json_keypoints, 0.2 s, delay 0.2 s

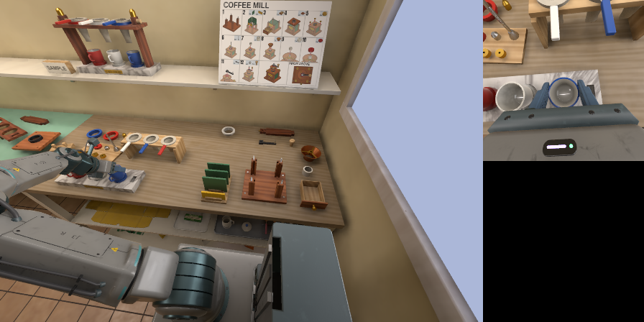R 546 -388 938, 1 -57 -82, -100 0 -1, 54. Base. Head -83 46. Camera -67 70 1533, 8 -69 -72, -99 -12 0
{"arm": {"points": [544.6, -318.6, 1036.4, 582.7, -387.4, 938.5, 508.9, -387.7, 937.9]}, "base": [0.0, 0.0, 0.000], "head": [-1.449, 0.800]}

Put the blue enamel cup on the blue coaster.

{"arm": {"points": [544.7, -318.6, 1035.8, 589.8, -387.2, 937.9, 501.9, -387.7, 937.2]}}
